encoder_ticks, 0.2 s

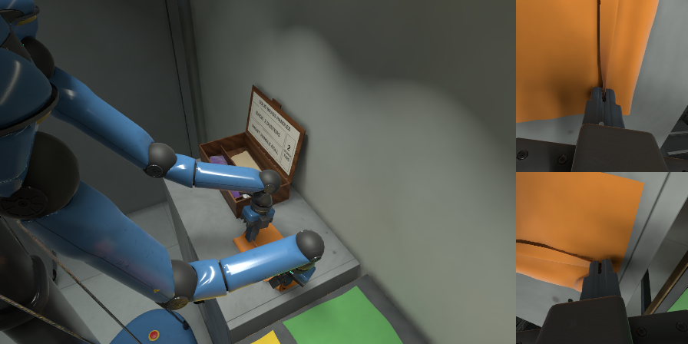R joints 9 15 78 14 -97 -32, 509 -231 26, -5 25 -97, 39 -89 -25, 2. L joints -28 34 46 8 -95 -62, 492 -40 26, -29 -1 -96, -96 0 29, 3. Torso joints 844. Base. Camera 178 -635 880, 38 66 -65, 87 -50 0
2151,2215,2930,2205,941,1689,2,1729,2440,2568,2142,966,1339,3,844,0,0,2048

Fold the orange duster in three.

2149,2205,2955,2200,932,1690,0,1726,2424,2603,2137,952,1344,1,844,0,0,2048
